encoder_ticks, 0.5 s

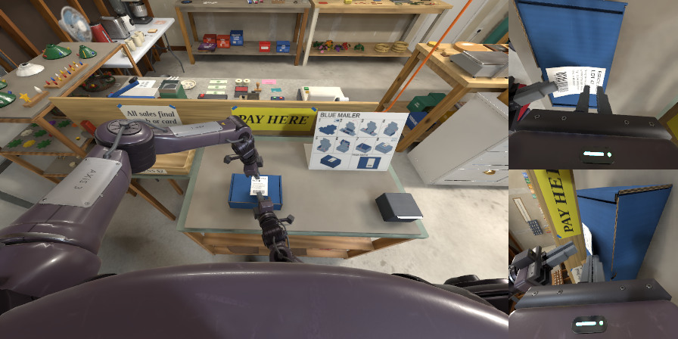R joints -11 17 -51 96 37 -11 -73, 454 -23 106, 91 21 -36, -37 1 -93, 0. L joints 79 10 -108 64 -55 8 52, 543 -14 132, 0 -26 -96, 100 -5 2, 13. Torso joints 876. Base. Head 0 55. Camera 128 0 775, 57 0 -82, 0 -100 0
1922,2246,1465,3137,2471,1926,1212,0,2952,2165,825,2772,1418,2134,2643,13,876,0,0,2048,2048,2675

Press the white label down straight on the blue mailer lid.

1922,2247,1465,3139,2470,1925,1212,3,2912,2117,810,2702,1446,2127,2626,13,876,0,0,2048,2048,2675
